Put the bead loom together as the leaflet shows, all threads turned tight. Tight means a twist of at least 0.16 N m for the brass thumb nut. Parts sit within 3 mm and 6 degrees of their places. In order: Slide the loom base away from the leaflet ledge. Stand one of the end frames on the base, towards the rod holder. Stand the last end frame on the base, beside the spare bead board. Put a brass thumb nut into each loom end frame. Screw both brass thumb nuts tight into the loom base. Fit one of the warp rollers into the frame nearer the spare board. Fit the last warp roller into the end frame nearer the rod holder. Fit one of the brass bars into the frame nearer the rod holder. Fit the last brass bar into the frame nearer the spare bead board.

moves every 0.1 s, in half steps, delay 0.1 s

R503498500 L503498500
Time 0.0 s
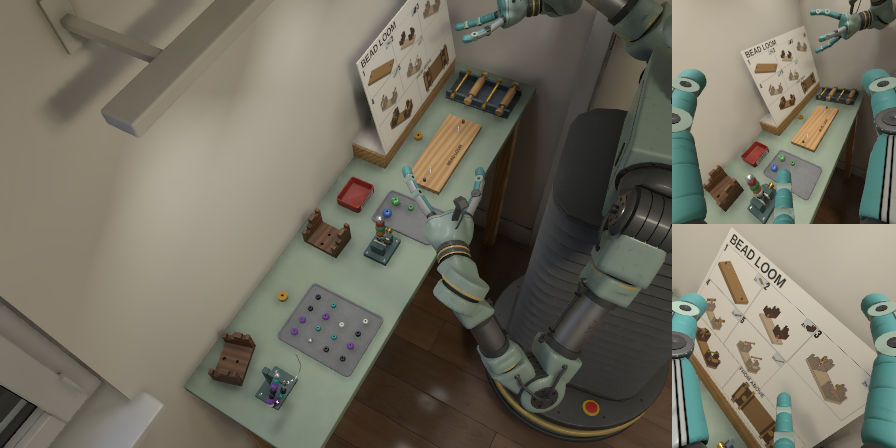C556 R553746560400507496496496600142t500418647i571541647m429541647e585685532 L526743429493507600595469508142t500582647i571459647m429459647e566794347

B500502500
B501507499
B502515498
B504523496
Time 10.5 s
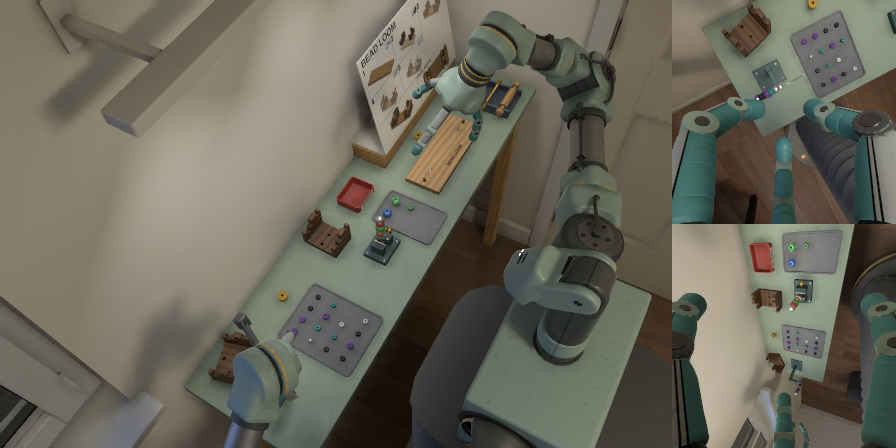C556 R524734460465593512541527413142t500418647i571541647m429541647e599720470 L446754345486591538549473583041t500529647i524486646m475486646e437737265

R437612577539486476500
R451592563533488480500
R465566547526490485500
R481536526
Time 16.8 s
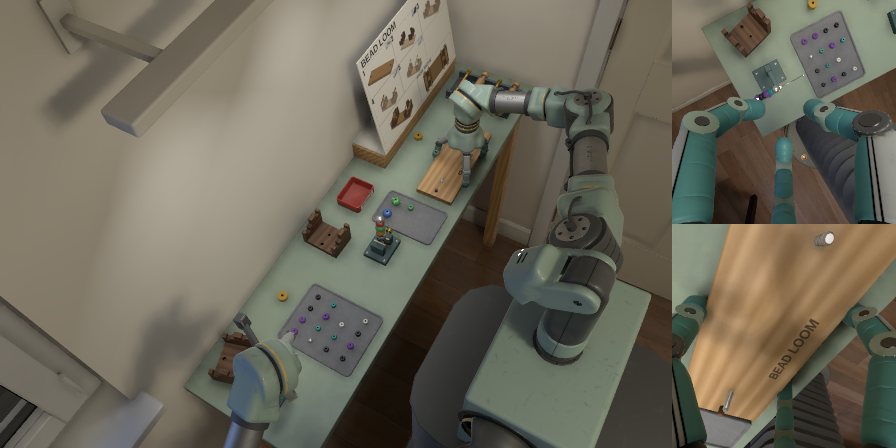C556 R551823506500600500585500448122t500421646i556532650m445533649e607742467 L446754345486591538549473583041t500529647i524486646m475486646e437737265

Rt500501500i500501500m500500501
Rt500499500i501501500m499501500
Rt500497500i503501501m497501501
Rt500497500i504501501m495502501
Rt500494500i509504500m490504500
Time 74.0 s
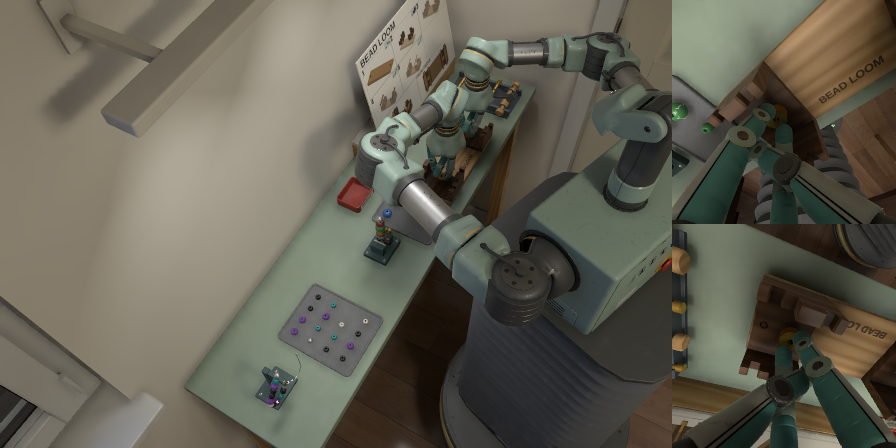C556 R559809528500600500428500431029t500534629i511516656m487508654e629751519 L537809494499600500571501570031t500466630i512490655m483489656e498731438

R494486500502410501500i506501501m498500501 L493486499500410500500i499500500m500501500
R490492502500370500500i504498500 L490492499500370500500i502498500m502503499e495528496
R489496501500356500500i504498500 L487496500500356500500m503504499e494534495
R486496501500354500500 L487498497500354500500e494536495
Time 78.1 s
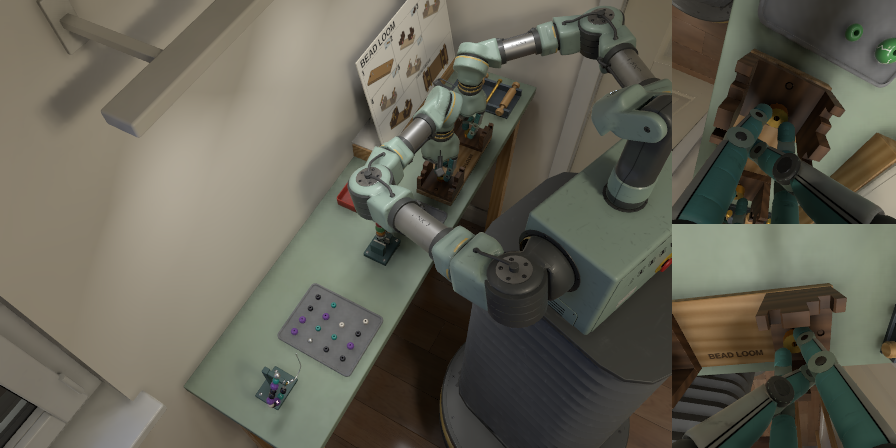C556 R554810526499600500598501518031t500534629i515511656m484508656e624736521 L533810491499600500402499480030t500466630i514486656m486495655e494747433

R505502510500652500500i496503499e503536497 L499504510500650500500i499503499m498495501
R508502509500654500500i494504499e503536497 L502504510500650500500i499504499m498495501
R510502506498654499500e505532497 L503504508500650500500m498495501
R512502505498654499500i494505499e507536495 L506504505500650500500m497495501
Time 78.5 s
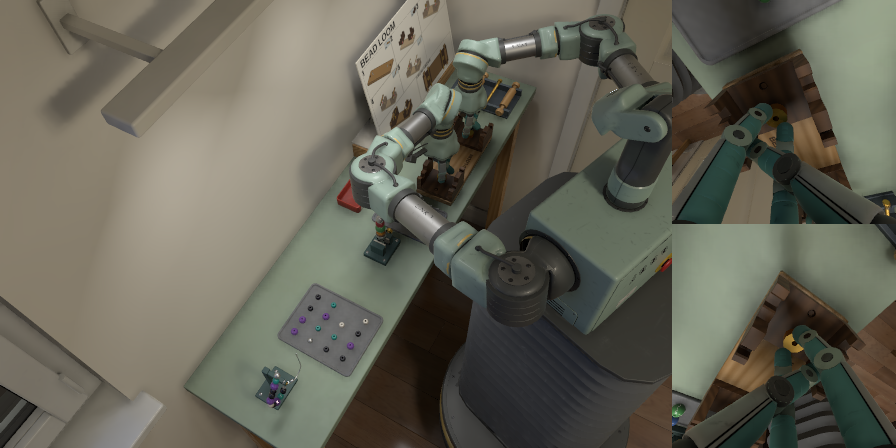C556 R555810528499600500577501436030t500534629i514510655m484508656e625741520 L534810493500600500421500561030t500466630i515487655m486493655e495741435

R514502502498652499500i494505499 L507504504500650500500i497503499m497495501
R514502499498652499500i494506499 L510504503500648500500i497504499m497495501
R514502493498652499500 L510504501500648500500i497504499
R512502492500652500500i495506499 L513504498501650498500i496504499m497496501
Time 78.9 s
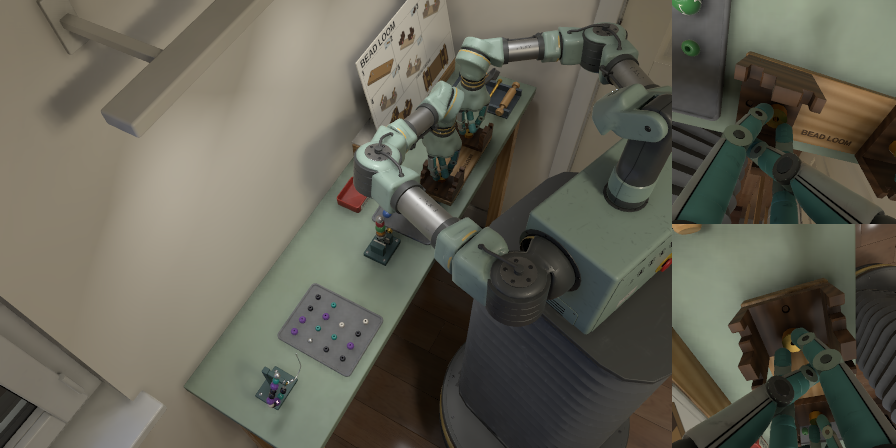C556 R557810529500600500501500400029t500534629i511510655m484507656e627746520 L535810494499600500494500600031t500466630i514487655m485491655e497735437

R512502489500652500500 L512504495501650498500
R509502489500644500500m501501499 L511502493501642498500
R506492490500604500500 L508494494500602500500
R502482494500550500500m502502500 L504486495500548500500
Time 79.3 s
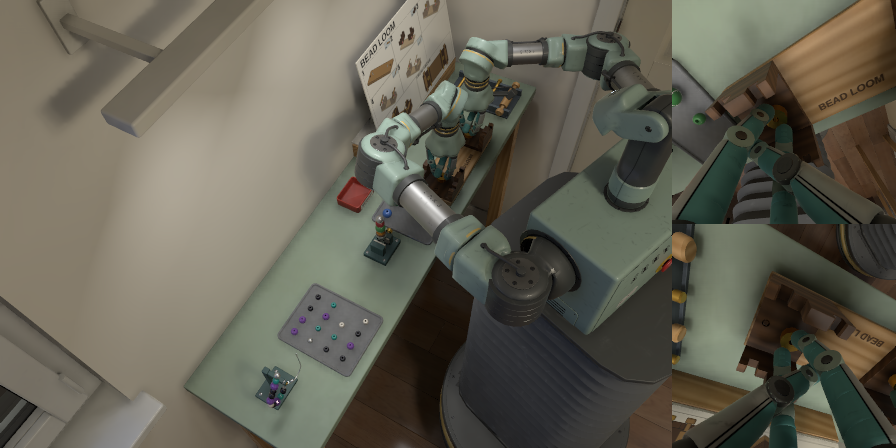C556 R559810528500600500428500430028t500534629i509513654m485507655e629751519 L537810494499600500567500574030t500466630i512488655m484491656e498731438

R497482500500472500500m501502500 L497484497500472500500e497506497
R493484502500410500500i503500501m500500501 L493486499500412500500i501499500m499499500
R490492502500368500500i505497502 L488492498500372500500i502498501m501503500
R487494500500354500500 L488496498500356500500i502497501m502503499
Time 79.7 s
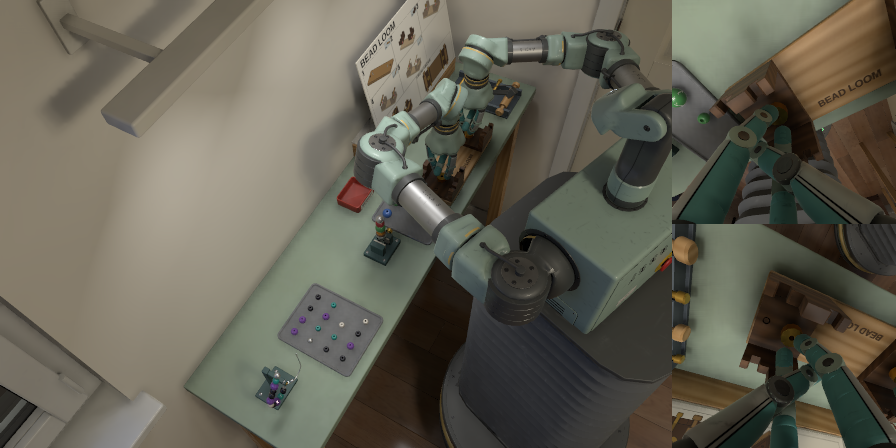C556 R558808529500600500455500411031t500534629i510515655m484509656e628748519 L536808494500600500540501592030t500466630i511490655m483489656e498732438

R487496500500350500500 L487498497500352500500m502503499
R487498497500350500500i500498500 L488498495500352500500
R487496494502348501500i501499500 L488498492499352502500
R488496490502350501500 L491498489499352502500
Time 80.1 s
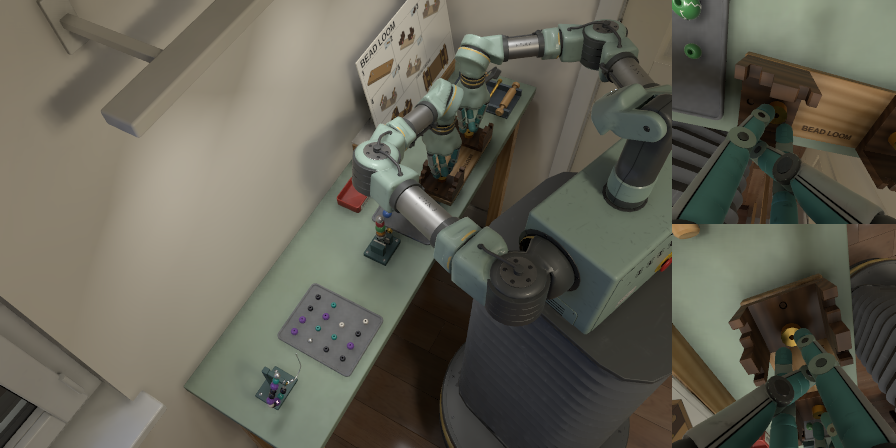C556 R556808529500600500538500408030t500534629i512513656m485508656e626742520 L534808494500600500457500590030t500466630i512488655m485492655e496736436

R490496487502350501500 L493498486499352502500
R493498486500350500500i500500499 L495496485500352503500e493538489
R495496485500348500500e487484500 L496498483500352503500
R497496485500348500500e487484500 L499498483500352500500
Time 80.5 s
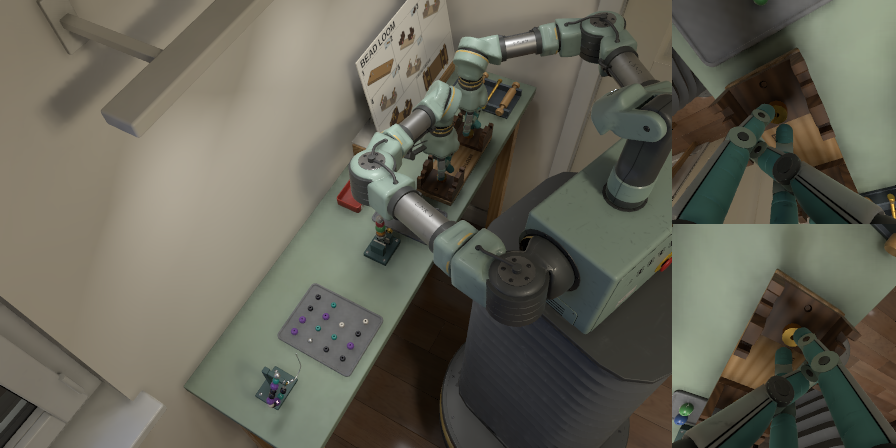C556 R555808527500600500595500470029t500534629i512512655m485508656e624737521 L533808492499600500404500527030t500466630i512488655m485492655e494742434

R501496483500350500500i501500500 L502498486500352500500
R503498484500350500500 L505498485500352500500
R507498485500350500500 L506498487499352502500
R509498487500350500500 L508498488499352502500
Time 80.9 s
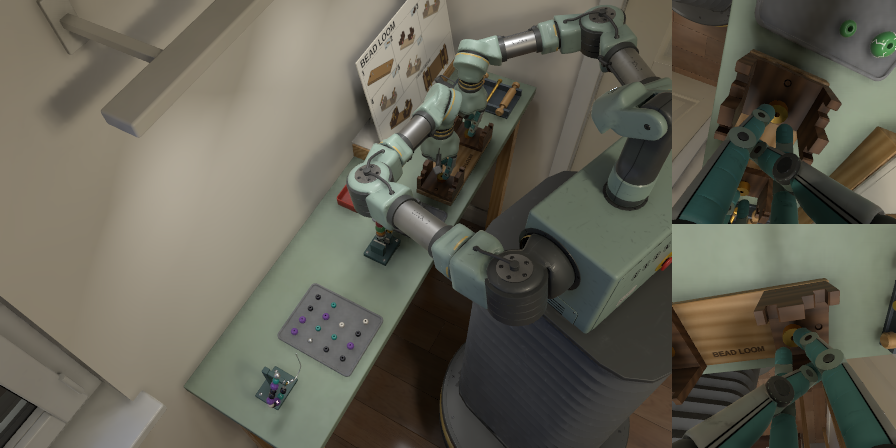C556 R555808525500600500585500553030t500534629i513512655m485508656e624733521 L534808490500600500416500445030t500466630i512488655m485492655e494748432

R512496489500350500500 L511498491500352500500
R511496491500358500500 L512498492502360501500
R508496494500398500500 L510498495502398501500
R504498495500444500500
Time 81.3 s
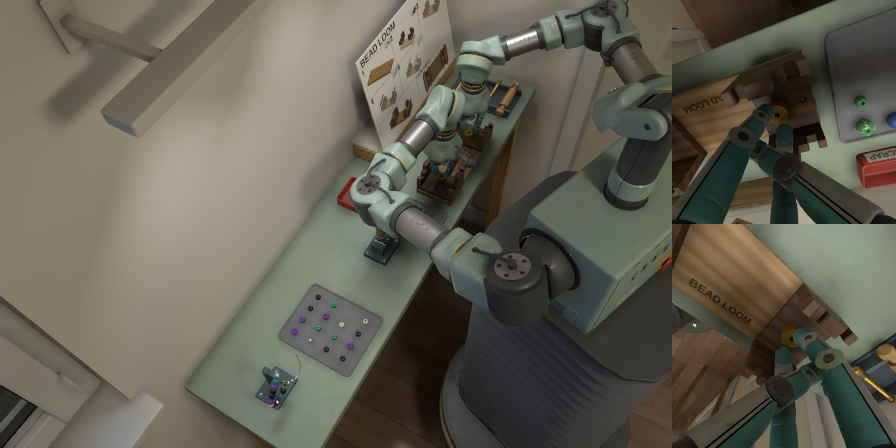C556 R557808524500600500520500598030t500534629i513512655m485508656e625729521 L535808489500600500481500402030t500466630i512488655m485492655e496755431

L503496497500482500500
hold
R500496497
hold
R501502496 L500504497
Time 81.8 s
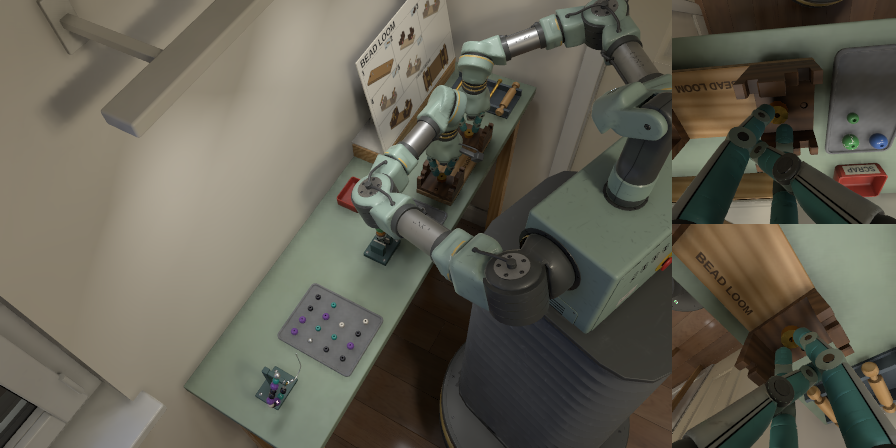C556 R557808524500600500512500599030t500534629i513512655m485508656e625729521 L536808489500600500489500401030t500466630i512488655m485492655e496756431

R500514497 L500514497
R497518497500524500500 L497518497500524500500
R492514501500566500500 L494512498500564500500e497498500
R490504502500608500500i498499500m503498499 L490504499500602500500m501500500
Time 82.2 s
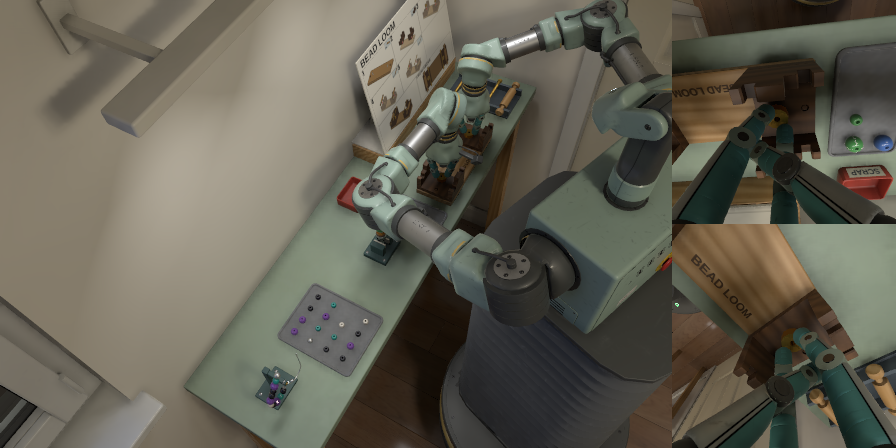C556 R556810524500600500524500597030t500534629i513512655m484508656e624731521 L535810489500600500477500403029t500466630i512488655m485493655e496756431

R490504505500630500500 L489504501500624500500i501500500
R492504506500638500500i498500500m503497498 L489504504500632500500
R494504508500640500500i500502500m501498499 L490504505498634499500m500497501
R496504507500642500500m500499499 L492504506498636499500i502502500
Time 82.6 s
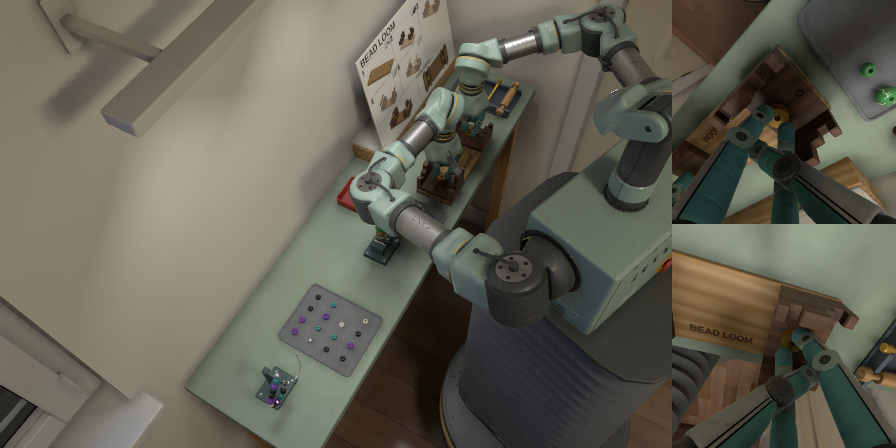C556 R555810525500600500584500554029t500534629i512510655m484508655e624734521 L534810490499600500418500442029t500466630i512486655m486495655e494750432

R498504509500642500500 L495504506498636499500m498495501
R501502508500640500500i499503501 L496504507500636500500i501503500m499496501
R505502510500640500500m501499499 L499504507500634500500m499495501
R508502506498640499500i499504500 L501504508500634500500i500503500m498495501
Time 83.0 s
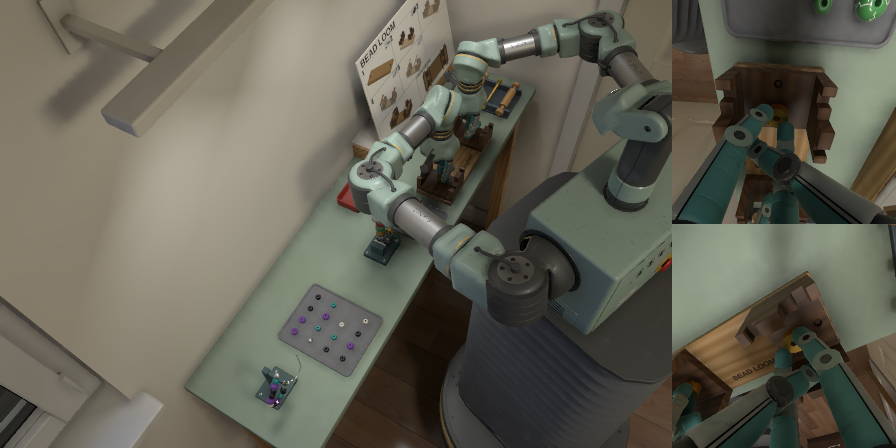C556 R555810527500600500597501477030t500534629i513510656m484508655e624738520 L533810492500600500401500516029t500466630i513487655m487494655e494744434

R510504506498642499500i500505500m502499499 L502504507500634500500m501497500
R513504503498642499500i500505500m501499500 L505504507501636498500m502498499
R513504500500642500500i500506501m501499500 L506504505501636498500i499503500m495494501
R513504498500642500500i501507501m500500501e511544493 L507504504500636500500m493493501
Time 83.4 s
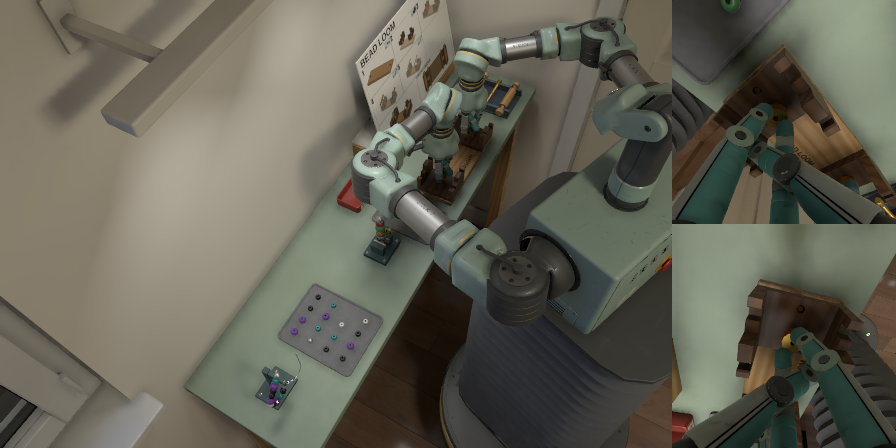C556 R556810529500600500551500414027t500534629i511509655m485507654e626742520 L534810493500600500440500580027t500466630i514487656m490495654e496738436

R512504495500640500500i501508501m501500500e511542493 L507504501500634500500m492492501
R514504493497640500500i503509501m499501501 L508504499500634500500m492492501
R512504492498640499500i502508501m500501500 L510504498501634498500i500503500m492493501
R512504489498642499500 L511504496501636498500i501502500m492493500
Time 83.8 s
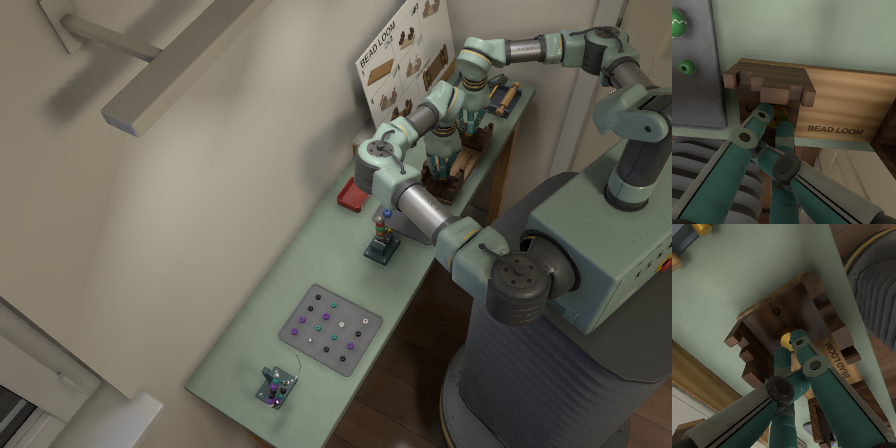C556 R558810529499600500474500404028t500534629i510511655m485507655e628748519 L536810494499600499512501599028t500466630i513487656m487494655e498734438

R509504487498642499500i503507501m500501500 L511504493501636498500m492493500
R508498488500618500500i504507501m501501500 L508500491500612500500i499502499m492493500
R503488490500574500500 L505488491500570500500i499501499m495494499
R501484493500508500500i505507501 L502482494500508500500m496494500
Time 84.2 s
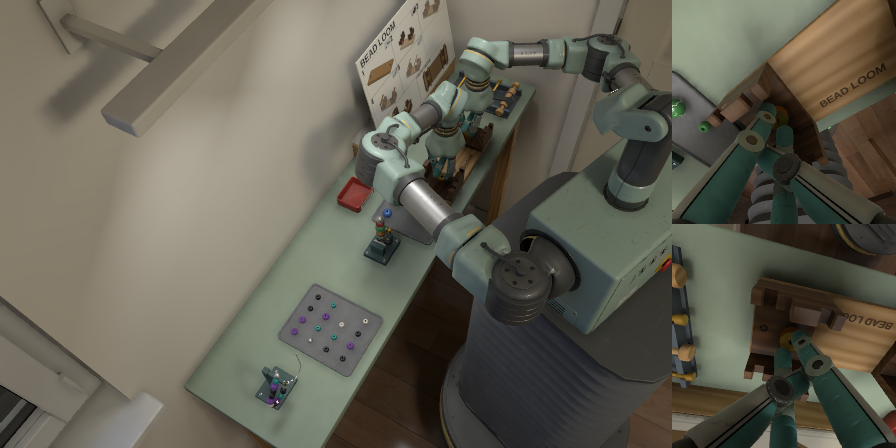C556 R559810528500600500418500442030t500534629i511514655m485508655e629753518 L537810494499600500570501571032t500466630i512490655m481489655e499730438

R497486500500442500500i506505500 L497484497500446500500m500499500e497510497
R495490503500394500500i506500501m499500500 L492490501500400500500i503496501m503503501
R493494505500370500500i505498501 L490496499500376500500m504505501
R490496502500364500500i504498501 L488498498500368500500
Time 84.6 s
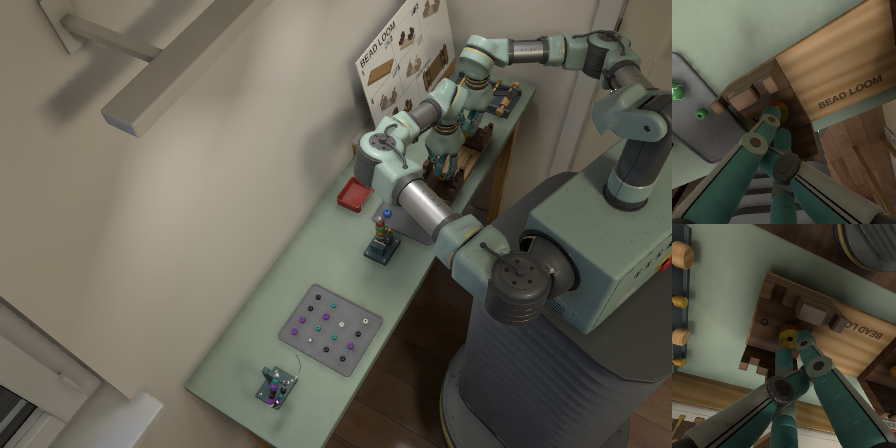C556 R559809528500600500451500413031t500534629i513514656m485508655e629748519 L536808494500600499535501594029t500466630i509491655m482489655e498732438

R489496501502362501500i503500500 L488496495500366500500i504497501m504504500
R488496498502360501500 L490496494502366501500i505497501m502502500
R488496495502360501500i499499500 L491498492502366501500
R490496494500360500500i498499499 L492498491499368502500
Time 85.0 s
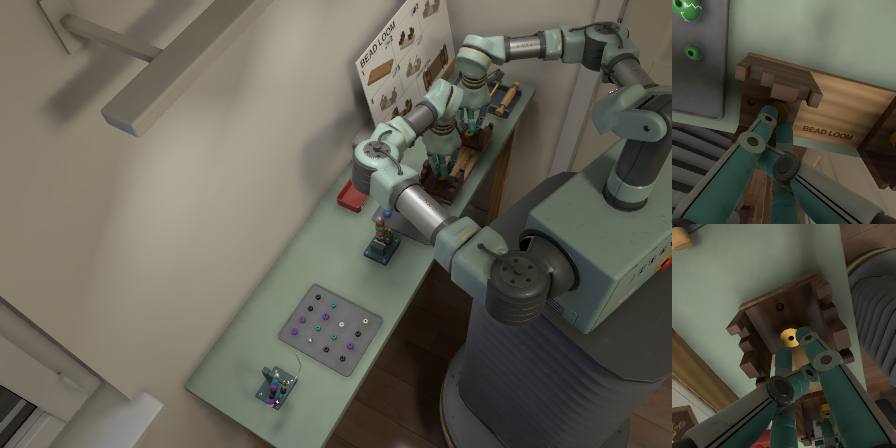C556 R557809529500600500529500404032t500534629i515514656m485508655e627743520 L534808494500600500460500592028t500466630i510489655m485492656e496735436

R489496491500362500500 L493498489500368500500
R491496489500362500500i498499499 L495498488499368502500e495536490
R492498488502362501500 L496498486500366500500
R493496486502360501500 L497498485500366500500
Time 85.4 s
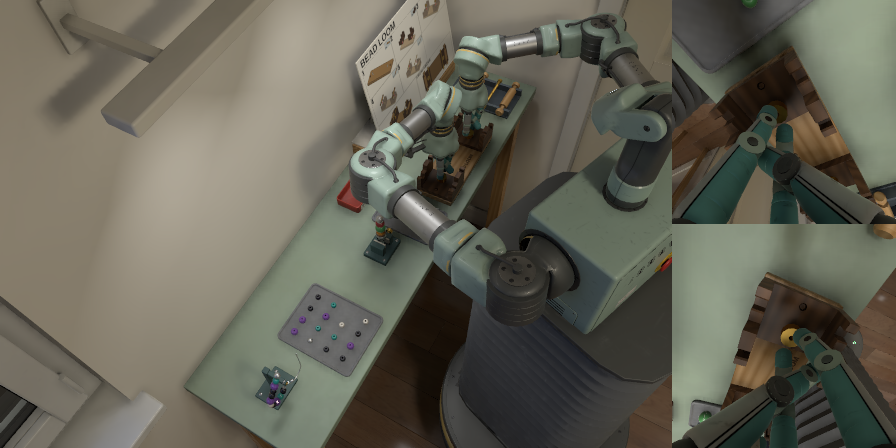C556 R555808528500600500589500454030t500534629i512512655m484508655e625738520 L533808492500600500408500538028t500466630i510489655m485492656e494741434

R497496485502360501500 L500498484500366500500
R500496484500360500500 L503496487499366502500
R502496486500360500500e493488499 L506498487499366502500
R505498488500362500500e497486500 L506496490499366502500
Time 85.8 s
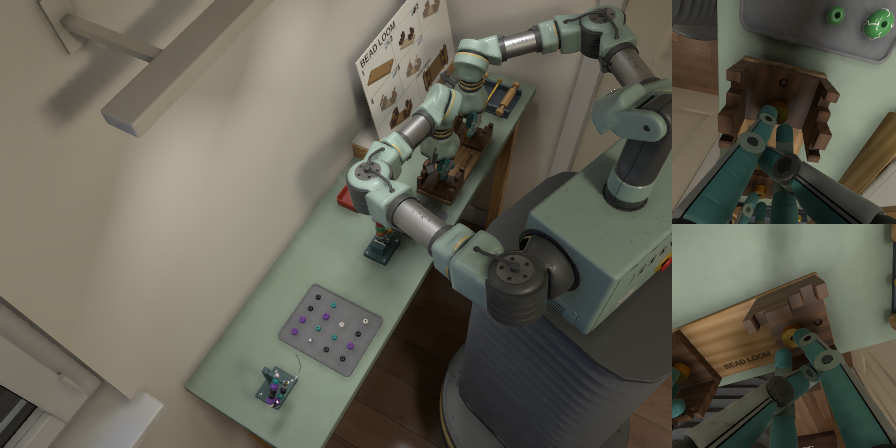C556 R555808526500600500595500532030t500534629i512512655m484508655e624734521 L533808490500600500407500463028t500466630i510489655m485492656e494746433

R506498487500362500500 L508498488500368500500
R509498489500362500500 L509500489500368500500
R509496489500360500500 L509498492500368500500
R508494494502384501500 L510496495500390500500
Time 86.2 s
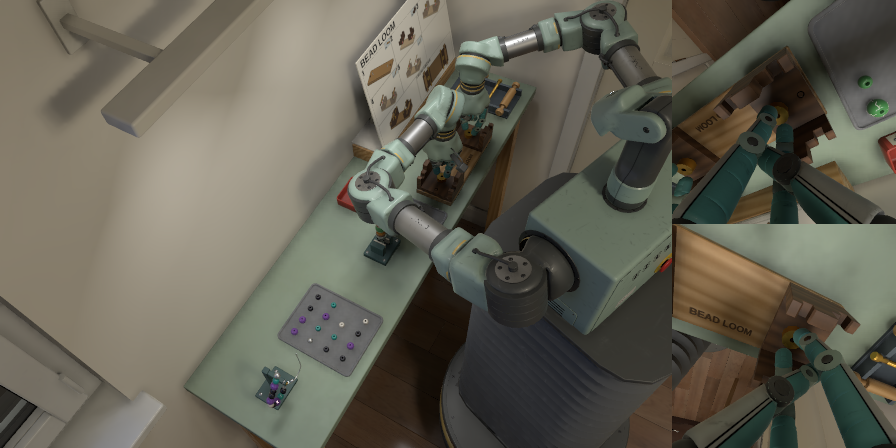C556 R556808524500600500543501590030t500534629i512512655m484508655e624731521 L535808489500600500459500409028t500466630i510489655m485492656e495753432

R508498494500428500500 L507498495500430500500
R504498495500468500500
hold
hold
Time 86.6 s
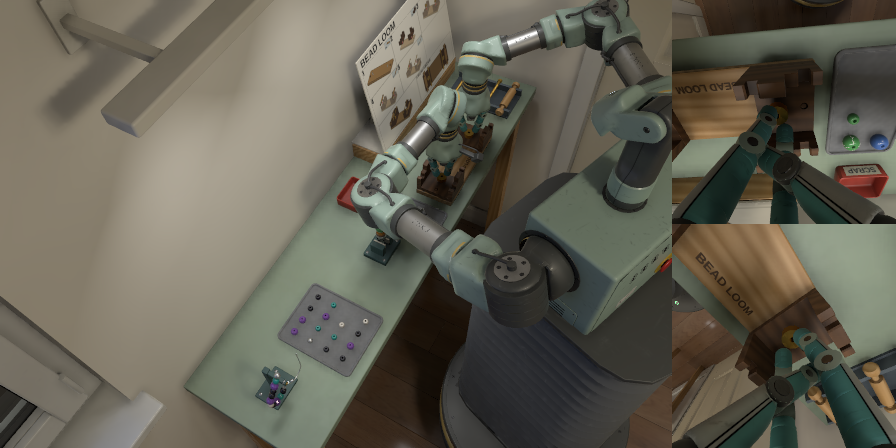C556 R557808524500600500512501599030t500534629i512512655m484508655e625729521 L536808489500600500489500401028t500466630i510489655m485492656e496756431

hold
R497506497 L500508497
R497516497500508500500 L501516498500508500500
R494516500500546500500 L497516500500544500500
R493510502500590500500 L493508499500588500500
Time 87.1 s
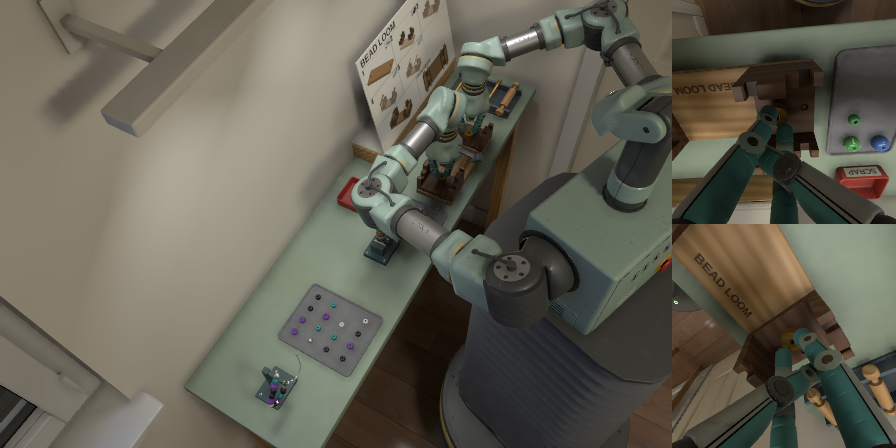C556 R556810524500600499514501599030t500534629i512512655m485508655e624730521 L536810489500600500487500401028t500466630i510489655m485493655e496756431

R492504503500626500500m502499500 L490504499500622500500i503498500
R490504505500640500500m501498500 L489504501500636500500i504498500m500497500
R492504506500644500500m501497500 L489504504500640500500m499496500
R495504509500644500500 L490504505500640500500i505498500m499495501e499468507
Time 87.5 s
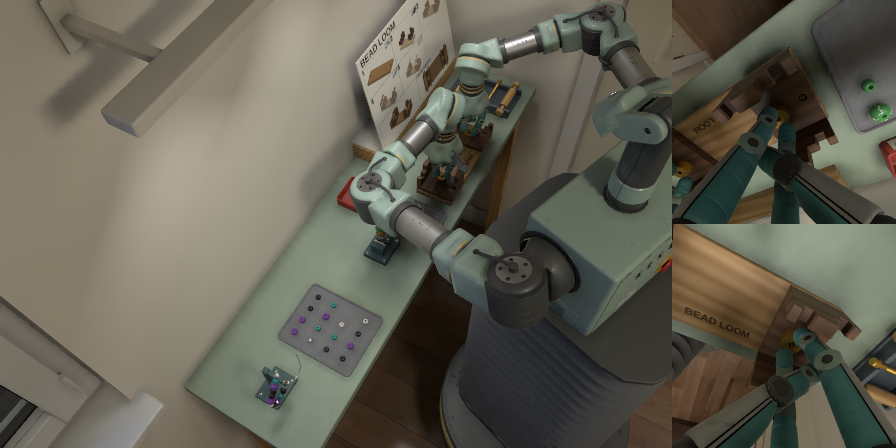C556 R555810525500600500573500569030t500534629i513512655m485509655e623734521 L534810490499600500429500430026t500466630i509489655m486496655e494750432

R498504509500644500500 L492504506500640500500i506498500m500494501e500472506
R501504508500644500500e500534497 L494504508498640499500i506498500m499494501
R502504507500644500500m500497500 L496504507498640499500i507497500m498494501
R506504508500644500500m499497500 L499504507498640499500m498494501
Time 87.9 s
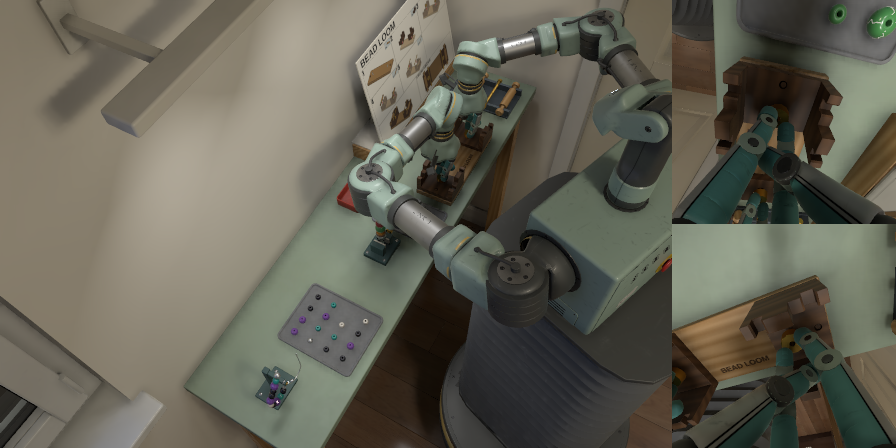C556 R555810527500600500600500494030t500534629i514512655m486509656e624738520 L533810491499600500400499502027t500466630i510489655m486494655e494744433

R508504506500644500500i498500500 L502504507500640500500i507498499
R510504506500646500500m500496499 L505504507501640498500m498494501
R512504502500646500500i497501500m500497499 L506504505501640498500i503500499
R513504500500644500500m499499500 L507504504500640500500i498501500
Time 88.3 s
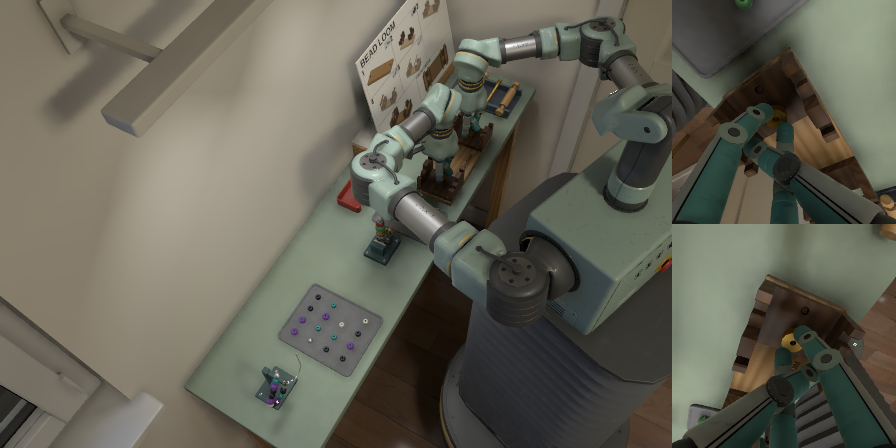C556 R556810529500600500563500423030t500534629i514511656m484507656e626743520 L534810493500600500432500573030t500466630i516487654m487494654e495739435

R514504496500644500500m500499500 L509504502500640500500i496501501
R514504493500644500500i498504500m501500500 L511504499500642500500
R511504491500644500500i498505500e508544491 L511504496500642500500i495502500m498494502
R509504489500644500500i497506500m502501499 L511504493500640500500i498501500
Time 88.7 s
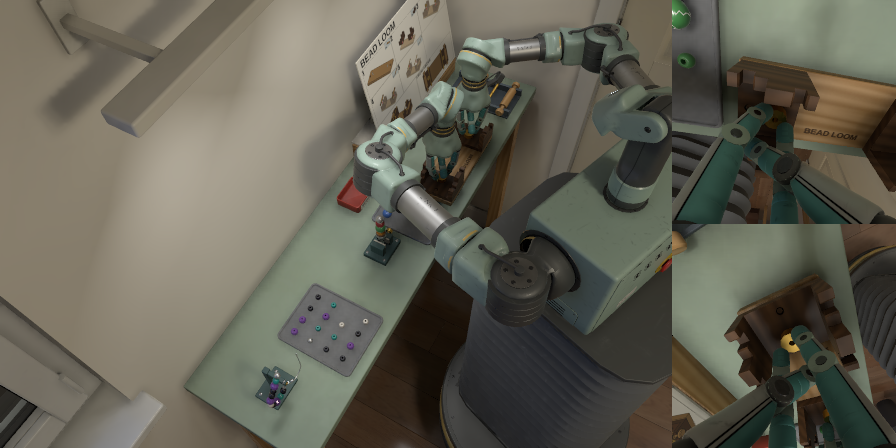C556 R558811529500600500486500401030t500534629i514509656m483506656e628748520 L535810494500600500505500600029t500466630i514487655m487493655e497734437

R509504487500644500500m503501499 L509506492500640500500m496493502
R507502485500638500500i497507500 L508504491500632500500m496493501
R505494488500600500500i497507500m503502500 L505494491500596500500
R501484493500548500500i497507499m504502500 L501486493500546500500m495492501
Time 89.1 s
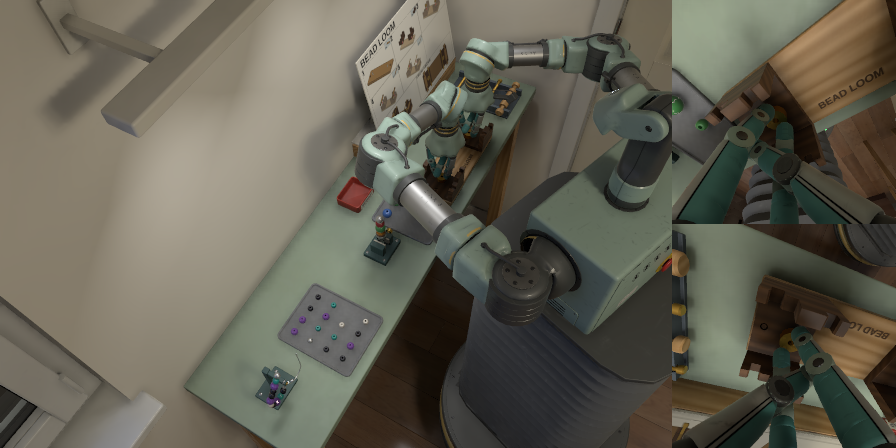C556 R560810528500600500419500441029t500534629i512510656m484506655e629753518 L537810494500600500574500568029t500466630i512488655m486493656e499730438

R496484499500474500500 L495484496500474500500
R495486503500414500500i501504500m502501500 L492486501500418500500m493495501
R493492505500376500500i503498500m499500500 L490492499499380502500m496501501e497524497
R493494505500362500500i503496501m498500500 L490496499499366502500m496502500
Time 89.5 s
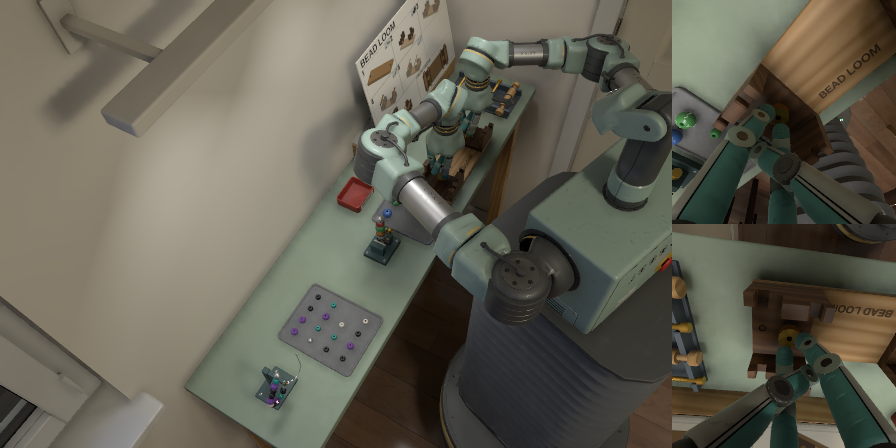C556 R559809528500600500429500430030t500534629i510517655m487508655e629750519 L536808494500600500563500578030t500466630i512488655m486488656e498730438

R492496503500358500500i502496500 L490498497499362502500m496502500
R489498501500358500500 L488498495502360501500m499501500
R487496500500358500500 L490498494502362501500m501501500
R487496497500358500500 L489498491502362501500
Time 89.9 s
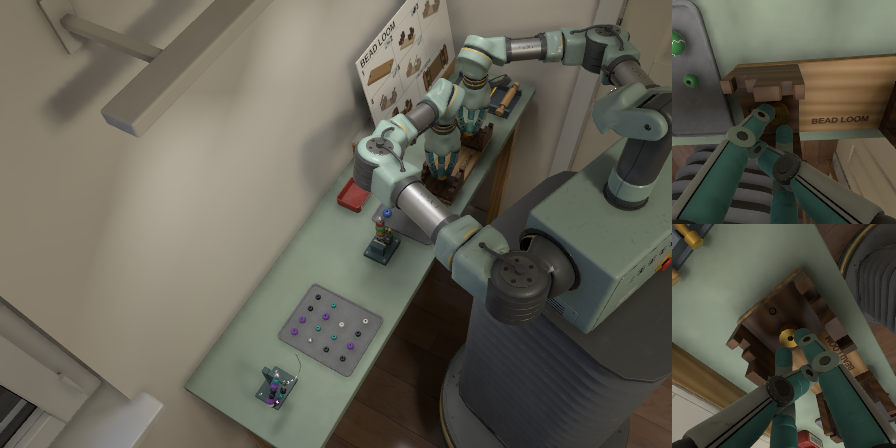C556 R557809529500600500502500400029t500534629i512513655m485508655e627744520 L535808494500600500489500599031t500466630i512488655m483491656e496734436

R490496494500356500500 L492498488500362500500
R489496491500358500500 L493498486500360500500
R491496489502358501500 L496496486499360502500m500500499
R492496488502358501500e486482501 L499498486499362502500m499500500
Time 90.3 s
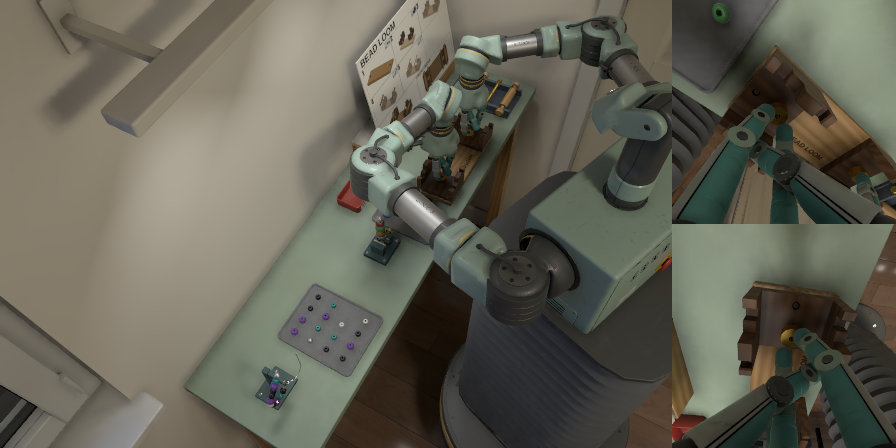C556 R556809528500600500575500434030t500534629i512513655m485508655e625739520 L533808493500600500421500561030t500466630i512488655m485492656e494739434

R496498486500358500500e487484500 L502498486499362502500m499500500
R497498485500358500500 L502498486500362500500e498544490
R500496484500358500500 L503496487500362500500m501500500
R502496486500356500500 L506498487500362500500
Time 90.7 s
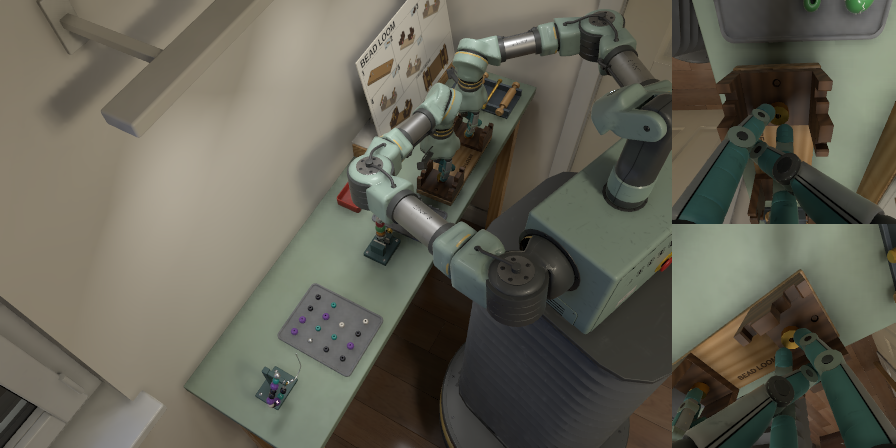C556 R555809527500600500600500509030t500534629i512513655m485508655e624735521 L533808491500600500401500486030t500466630i512488655m484492656e493745433

R505496485500356500500 L508498488500362500500
R506496487500358500500 L509496492500360503500
R508498488500358500500 L511498493500360503500
R509498489500366500500 L511498496500368500500e518546500
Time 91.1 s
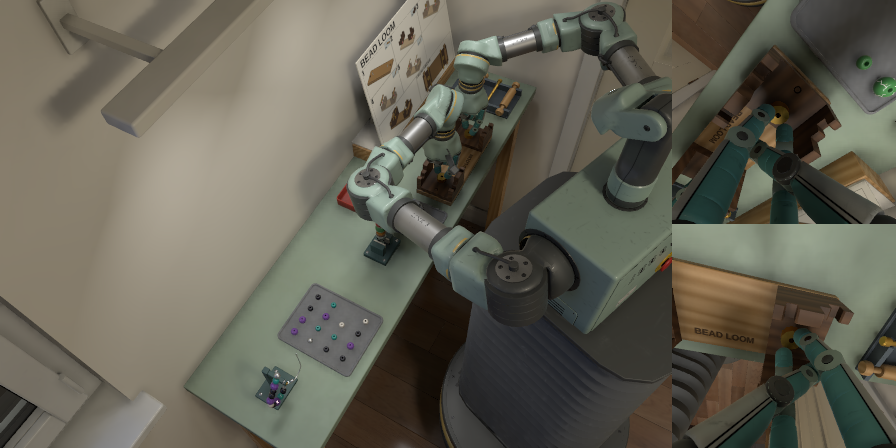C556 R555809525500600500561500580030t500534629i512513655m485508655e624731521 L535808489500600500441500419030t500466630i512488655m485492656e495751432

R508496494500404500500 L508498497500406500500e514536499
R504496495500448500500 L504498495e510522501
R501496496500482500500 Le504506501
hold
